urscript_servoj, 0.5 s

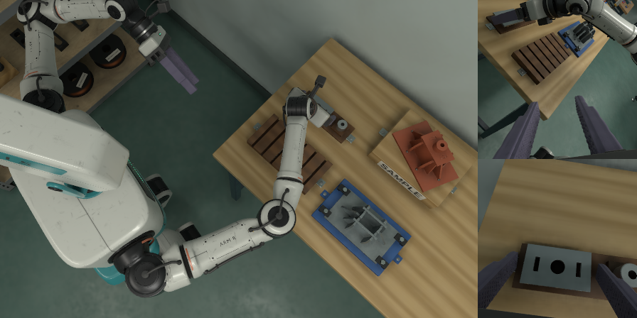R joints 85 16 -90 60 -114 60 40, 720 -90 33, 53 10 -84, 17 -98 0, 116. L joints 70 70 -49 124 118 -63 31, 400 121 225, 19 -78 -60, -42 -62 66, 53. Torso joints 350. Base. Camera 225 -338 1155, 16 22 -96, 81 -59 0
servoj([1.4848, 0.2802, -1.5622, 1.0449, -1.9891, 1.0511, 0.6965]) # right
rq_move(24) # right
servoj([1.2178, 1.2271, -0.8489, 2.1557, 2.0660, -1.1064, 0.5397]) # left
rq_move(150) # left
set_torso([0.350])
set_base([0.000, 0.000, 0.0000])

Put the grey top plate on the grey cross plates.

servoj([1.4849, 0.2807, -1.5621, 1.0462, -1.9893, 1.0524, 0.6976]) # right
rq_move(85) # right
set_base([0.000, 0.000, 0.0004])
